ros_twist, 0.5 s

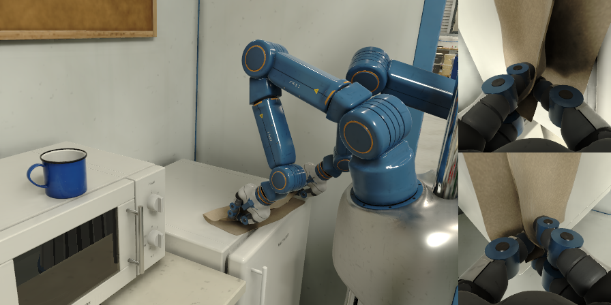R 455 126 890, 59 37 -71, 61 38 70, 0, tips 0 -6 116, 17 8 119, -20 2 117. L 307 377 893, 60 37 -71, -60 -38 -70, 0, tips 0 4 115, 18 -8 120, -18 -6 118. Camera -715 722 1426, 91 -27 -31, -27 -96 5

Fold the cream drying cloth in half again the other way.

right_twist: {linear: {x: -0.017, y: -0.009, z: -0.020}, angular: {x: 0.04, y: -0.06, z: -0.05}}
right_gripper: {position: 0.000}
right_thumb: {thumb_x: 0.000, thumb_y: 0.000, thumb_z: 0.000}
right_index: {index_x: 0.000, index_y: 0.000, index_z: 0.000}
right_middle: {middle_x: 0.000, middle_y: 0.000, middle_z: 0.000}
left_twist: {linear: {x: -0.009, y: -0.005, z: -0.017}, angular: {x: 0.04, y: -0.05, z: -0.05}}
left_gripper: {position: 0.000}
left_thumb: {thumb_x: 0.000, thumb_y: 0.000, thumb_z: 0.000}
left_index: {index_x: 0.000, index_y: 0.000, index_z: 0.000}
left_middle: {middle_x: 0.000, middle_y: 0.000, middle_z: 0.000}
